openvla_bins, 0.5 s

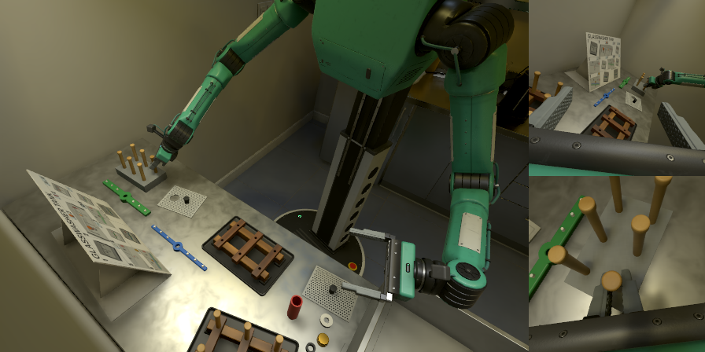R -448 -45 1144, -68 54 50, 0 -68 73, 13. L 187 178 611, -95 -17 25, 28 -83 49, 110. Base. Camera 848, 7 -73 -68

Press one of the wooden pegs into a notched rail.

129 116 117 128 128 128 0 128 128 128 128 128 128 255 128 128 128
